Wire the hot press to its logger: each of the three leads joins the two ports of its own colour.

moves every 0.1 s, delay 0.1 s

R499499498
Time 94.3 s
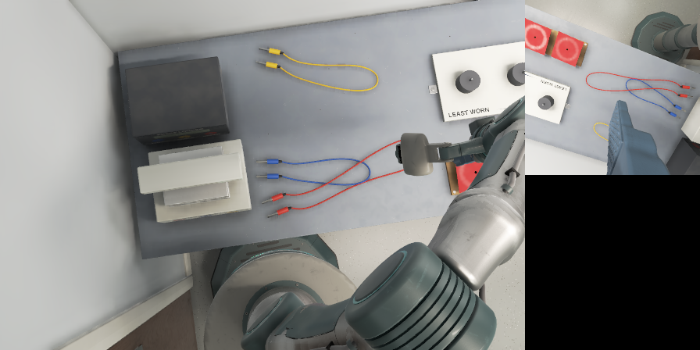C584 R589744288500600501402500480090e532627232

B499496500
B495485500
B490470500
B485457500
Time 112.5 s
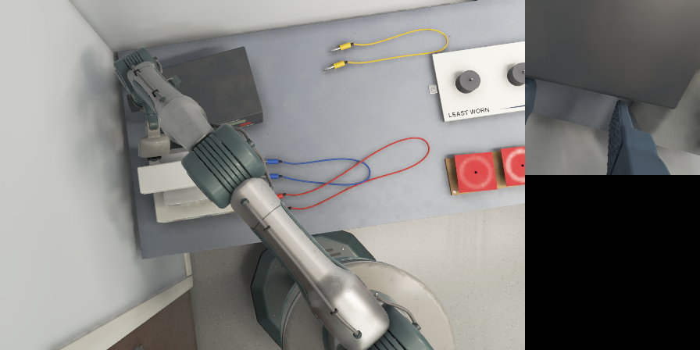C584 R427829324502598481526481405075e479713276

R509502501503499489500
R512497501502499494500
R515495501
R517493501
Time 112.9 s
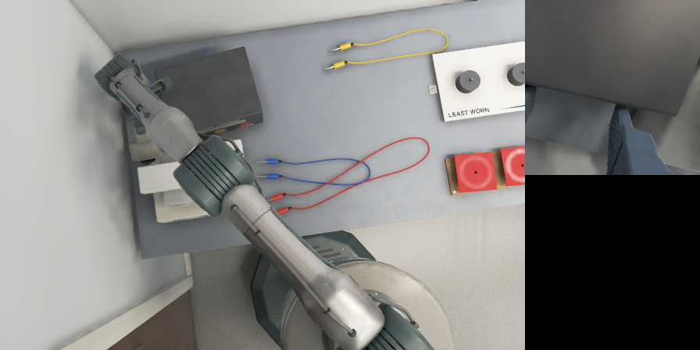C584 R430830324515598485525481405075e477717275

R521493502500500500500
R526493504
R529494505501500498500
R531495507
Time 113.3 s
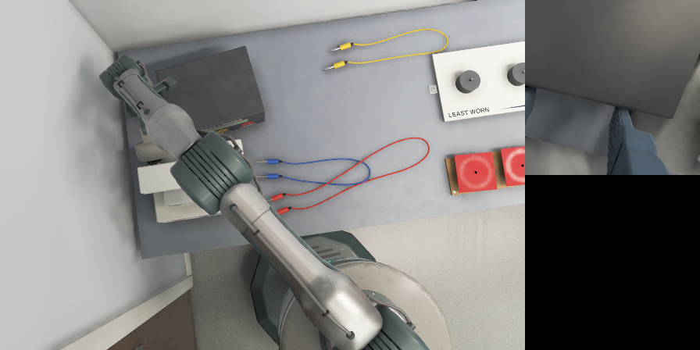C584 R433829324513598485529481406075e479709276

R531497508501501497500
R532498508
R532499508501502497500
R531498507500502497500
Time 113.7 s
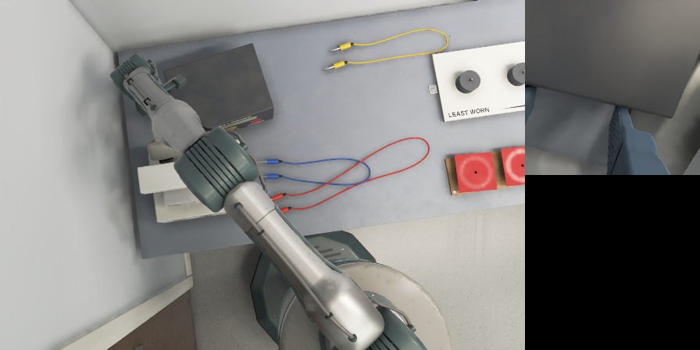C584 R438828325513598486532482407075e481706278

R531498507500502496500
R532499508501502496500
R532499508501502496500
R533500508
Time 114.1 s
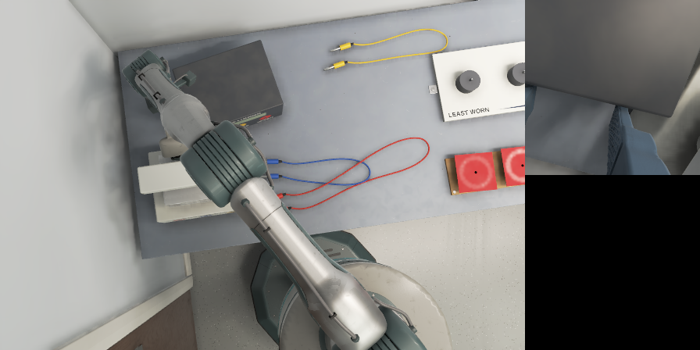C584 R445828326513598486534482408075e485702280

R533500508501502496500
R533500508501502496500
R534500508501502497500
R534501509500502496500
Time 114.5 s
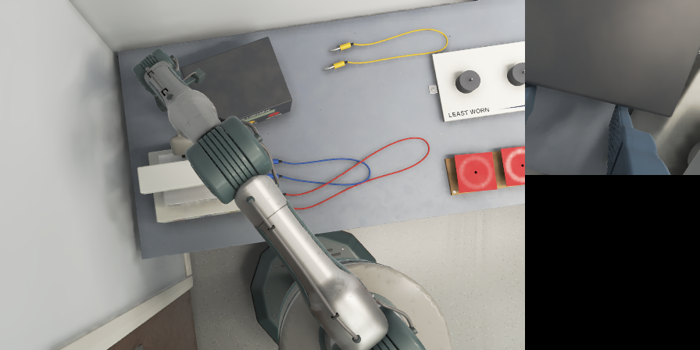C584 R450828327513598486535482408075e487700281

R533501509
R532501508501502496500
R534501508
R534501509501502497500
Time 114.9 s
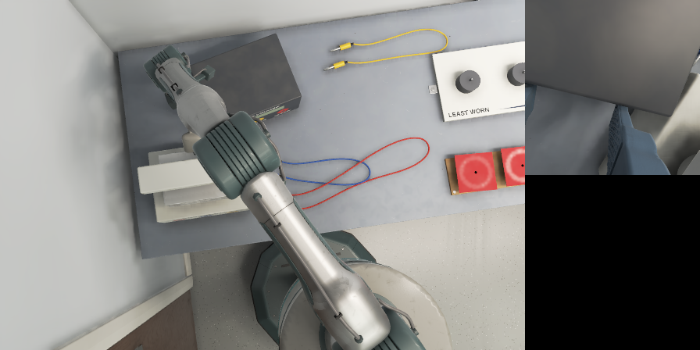C584 R456827329514598486537482409075e490698282

R534502508
R533501509501503496500
R533501508501502496500
R534502508
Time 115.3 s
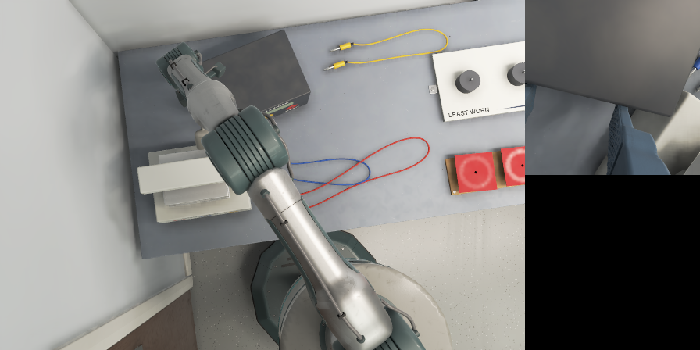C584 R463827331514598486539482410076e494696284

R533501509501502496500
R533502509
R532503510501503496500
R532505508
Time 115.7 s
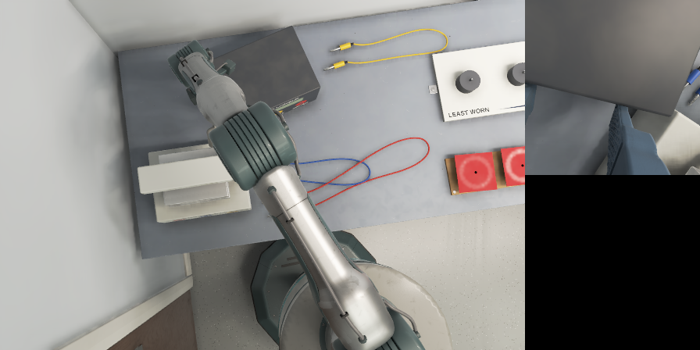C584 R469827332515598487540482410075e496695285

R531506508500503497500
R528506506
hold
R520505505500504497500
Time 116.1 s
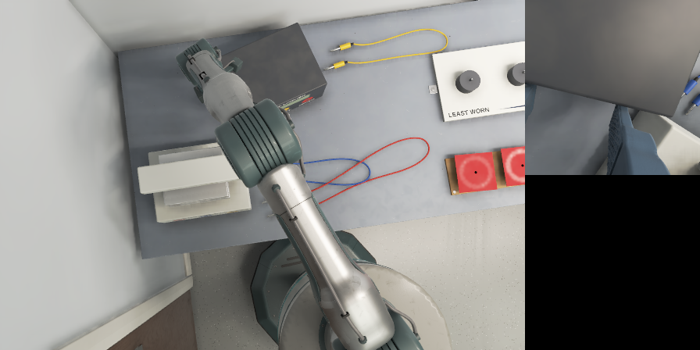C584 R473828334515598488542483411075e498695287

hold
hold
hold
hold
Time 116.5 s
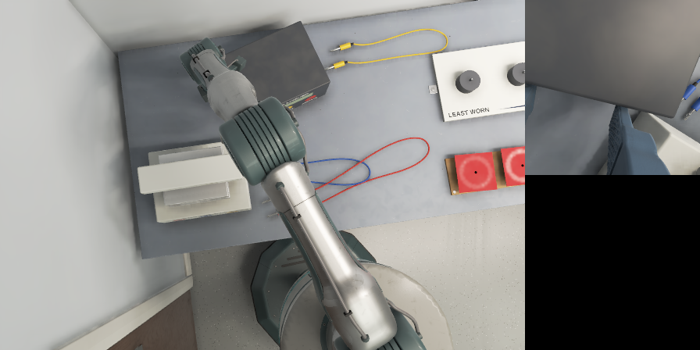C584 R475828335515598488542483411075e499695287

hold
hold
R501498496
R492493492
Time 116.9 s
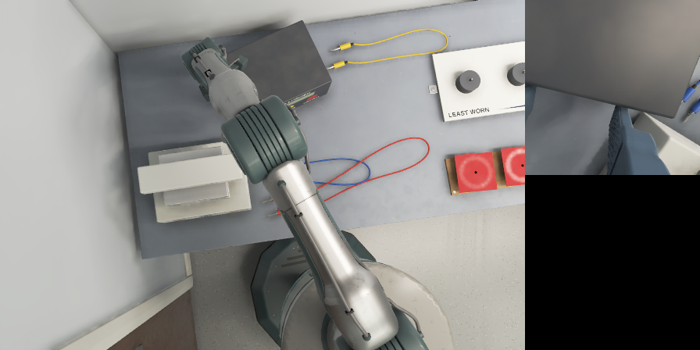C584 R475828335516598488541483411075e499695287

R486482490
R484471491500503499495
R487464491499504500500
R490463491497506500480
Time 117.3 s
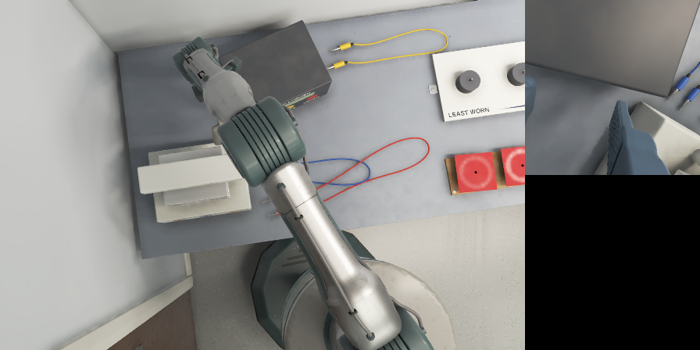C584 R471822333517598487538482409075e496691284

R490466489494512501500
R487468486492517502481
R483469482490522503500
R480467479488524503491
